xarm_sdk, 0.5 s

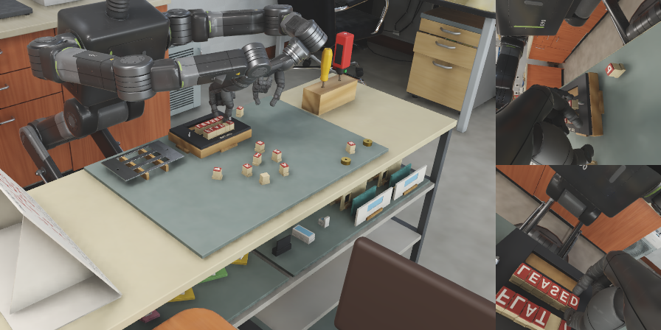R 440 90 69, -1 -1 -100, -100 1 1, 11, tips 15 28 124, 16 63 126, 7 45 62, -10 43 56, -22 41 51. L 497 209 100, 32 -46 -83, 81 58 -1, 14, tips 16 -26 124, 15 -68 125, 7 -43 74, -10 -40 66, -21 -39 60. Base. Camera 1498 -897 793, -59 62 -52, 70 71 4
right.set_servo_cartesian([440.3, 89.8, 69.0, 179.2, -0.3, -90.8])
right.set_gripper_position(94)
right.move_thumb(14.9, 28.3, 124.2)
right.move_index(15.7, 62.7, 125.8)
right.move_middle(6.6, 45.0, 62.3)
right.move_ring(-10.0, 43.2, 56.0)
right.move_little(-21.8, 41.4, 51.4)
left.set_servo_cartesian([496.8, 209.1, 100.1, -179.6, 34.0, 125.7])
left.set_gripper_position(127)
left.move_thumb(15.6, -26.2, 124.0)
left.move_index(15.4, -67.8, 125.5)
left.move_middle(6.5, -43.3, 74.3)
left.move_ring(-9.7, -40.4, 66.0)
left.move_little(-21.0, -39.5, 59.6)
base.move(0.0, 0.0, 0.0)

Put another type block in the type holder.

right.set_servo_cartesian([448.6, 87.4, 94.9, 179.3, -0.4, -94.8])
right.set_gripper_position(129)
right.move_thumb(14.8, 26.2, 124.2)
right.move_index(14.8, 68.1, 125.8)
right.move_middle(6.6, 42.6, 72.4)
right.move_ring(-9.9, 40.8, 63.8)
right.move_little(-21.8, 40.7, 57.0)
left.set_servo_cartesian([496.5, 209.4, 100.2, -179.5, 34.0, 125.7])
left.set_gripper_position(130)
left.move_thumb(15.7, -26.0, 124.0)
left.move_index(15.4, -67.4, 125.4)
left.move_middle(6.5, -43.4, 74.5)
left.move_ring(-9.8, -40.3, 66.1)
left.move_little(-20.8, -39.5, 59.6)
base.move(0.1, 0.0, 0.0)
